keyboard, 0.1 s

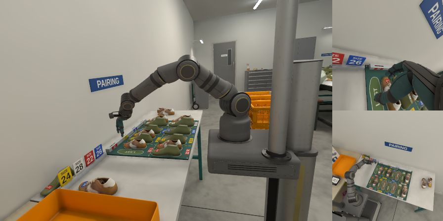R -275 317 854, -11 99 -3, -48 -3 88, 51, tips 13 7 105, 18 71 105, 3 71 106. Base. Camera 464, -2 24 97, 100 9 0

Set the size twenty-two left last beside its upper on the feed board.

> a9 s24 k1 q6 j1
